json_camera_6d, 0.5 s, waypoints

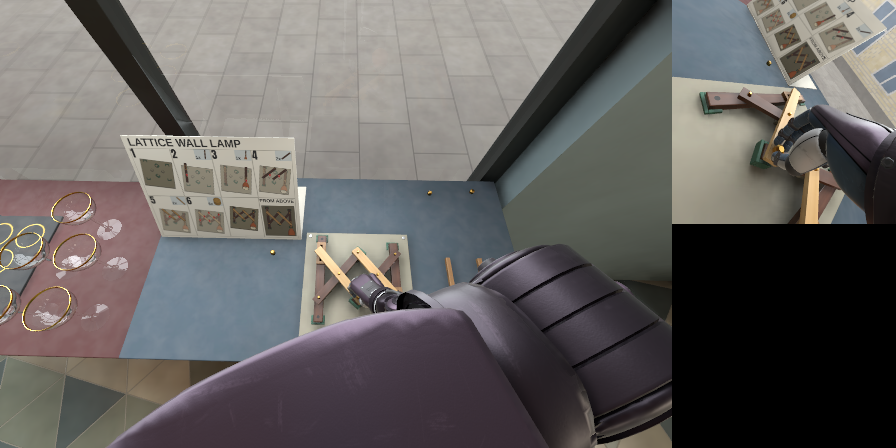R 59 183 679, 0 46 89, -56 -74 38, 7, tips 13 31 103, 20 51 105, 5 50 104, -8 36 47, -18 35 43. Base. Head -22 63. Camera 749, 0 -46 -89
{"arm": {"position": [0.059, 0.183, 0.679], "rotation": [-0.830, 0.496, -0.253, -0.557, -0.739, 0.379], "gripper": 0.007, "thumb": [0.013, 0.031, 0.103], "index": [0.020, 0.051, 0.105], "middle": [0.005, 0.050, 0.104], "ring": [-0.008, 0.036, 0.047], "little": [-0.018, 0.035, 0.043]}, "base": [0.000, 0.000, 0.000], "head": [-0.390, 1.098]}

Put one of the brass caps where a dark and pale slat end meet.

{"arm": {"position": [0.058, 0.178, 0.672], "rotation": [-0.835, 0.491, -0.249, -0.550, -0.742, 0.382], "gripper": 0.015, "thumb": [0.013, 0.027, 0.104], "index": [0.020, 0.055, 0.105], "middle": [0.005, 0.055, 0.104], "ring": [-0.009, 0.036, 0.047], "little": [-0.018, 0.034, 0.043]}, "base": [0.000, 0.000, 0.000], "head": [-0.377, 1.098]}
